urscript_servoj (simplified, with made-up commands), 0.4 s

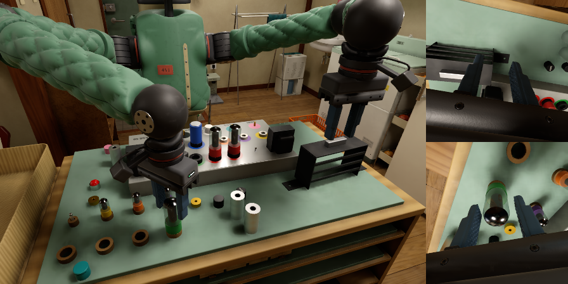R joints 113 26 -117 81 -67 77 -84, 909 -112 87, 0 0 -100, -74 -67 0, 47. L joints 113 37 -105 79 108 -92 40, 908 246 209, 0 0 -100, 0 -100 0, 36. Torso joints 489. Base. Camera 1303 -129 470, -83 22 -51, 25 97 0
right: servoj([1.9637, 0.4585, -2.0376, 1.4111, -1.1764, 1.3510, -1.4741])
right: rq_move(147)
left: servoj([1.9805, 0.6458, -1.8338, 1.3807, 1.8820, -1.6126, 0.6978])
left: rq_move(171)
set_torso([0.489])
set_base([0.000, 0.000, 0.0000])

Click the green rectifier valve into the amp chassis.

right: servoj([1.9675, 0.4588, -2.0350, 1.4092, -1.1742, 1.3562, -1.4761])
right: rq_move(210)
